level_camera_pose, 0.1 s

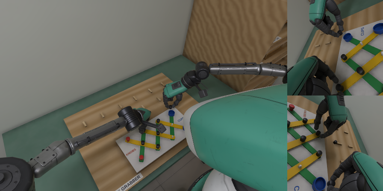R 135 628 525, 0 100 1, -100 0 -7, 3, tips 15 32 124, 16 56 125, 7 44 65, -10 41 58, -21 40 52. L 13 645 415, 0 100 0, -34 0 -94, 12, tips 15 -27 124, 15 -63 126, 7 -44 64, -10 -42 57, -22 -42 52. Base. Camera 1502, 1 73 68, 100 -2 0
R534657381500600501400500493003t500500500i500500500m500500500r500500500l500500500 L503661354500600500466500406012t500500500i500500500m500500500r500500500l500500500 B500500500

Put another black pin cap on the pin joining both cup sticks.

R534657369501600500401501486000t501511497i502490496m500501498r500501499l500501499 L503659354500600500465500406017t500503500i499494500m499501506r500501505l501501505
